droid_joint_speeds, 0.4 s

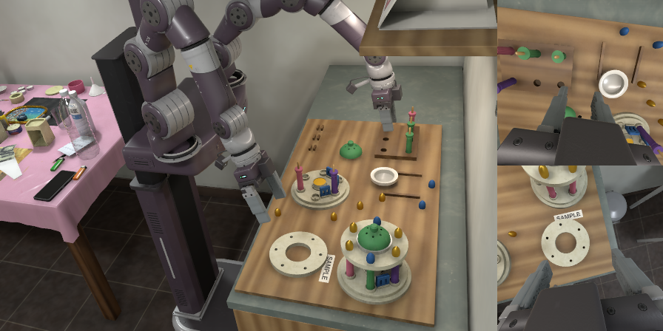R joints 22 -3 32 132 0 -5 -20, 348 -305 197, 37 -15 -92, -7 -99 13, 94. L joints -4 39 20 74 2 36 -2, 573 146 156, 17 -3 -98, -9 -100 1, 39. Torso joints 804. Base. Camera 673 -1109 944, -34 74 -58, 94 31 -14

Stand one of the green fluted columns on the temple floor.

[0.00, -0.01, 0.00, 0.01, -0.01, 0.00, 0.00, 0.00, 0.17, 0.42, -0.18, -0.47, -0.02, 0.17, 0.02, 0.59, 0.000, 0.000, 0.000, 0.000]
